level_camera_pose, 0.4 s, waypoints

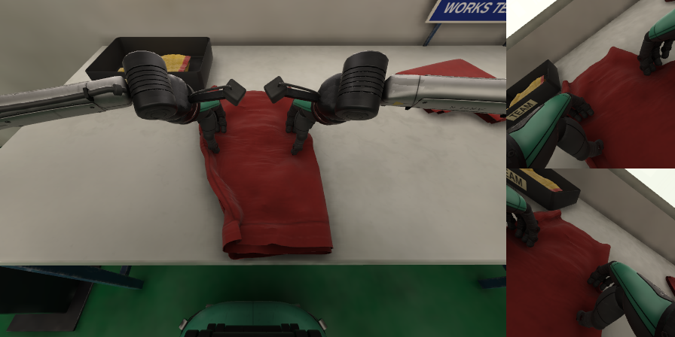R 93 333 329, -12 99 0, -1 0 100, 54, tips 15 10 124, 21 78 125, 4 80 126, -13 80 122, -27 80 109. L -81 334 330, 12 99 -1, -9 0 -100, 51, tips 15 -14 124, 21 -79 125, 4 -82 125, -12 -80 121, -28 -80 109. Base. Head 0 38. Camera 1153, 0 81 58, 100 0 0
R523583332488599500499500600054t500500500i500500500m500500500r500500500l500500500 L480584332512599499491500400051t500500500i500500500m500500500r500500500l500500500 B500500500 E500500

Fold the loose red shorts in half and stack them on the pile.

R524584332488599499499501600041t499507500i500492500m500492500r500492500l500492500 L480584332512599498491499400039t500495500i500508500m500506500r500508500l500508500
